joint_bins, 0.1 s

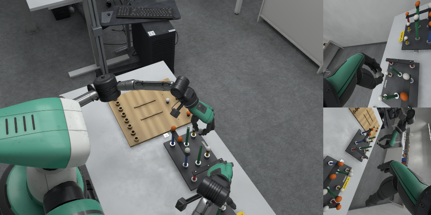R joints -1 114 39 103 121 -64 -57, 540 -309 329, 46 -27 -84, 31 94 -14, 96, tips 15 -12 123, 21 106 124, 4 106 125, -13 107 122, -28 104 102. L joints 100 18 -64 73 76 -76 4, 634 -25 214, -1 0 -100, -67 75 0, 13, tips 15 -32 124, 24 -59 125, 6 -60 125, -10 -43 56, -22 -42 51. Torso joints 151. Base. Camera 180 -571 1211, 29 56 -78, 89 -45 1

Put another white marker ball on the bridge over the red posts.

128 128 128 128 128 128 128 255 128 128 128 128 128 128 128 128 128 128 128 128 128 128 128 130 116 127 118 126 129 129 1 128 128 128 128 128 128 128 128 128 128 128 128 128 128 128 128 128 128 128
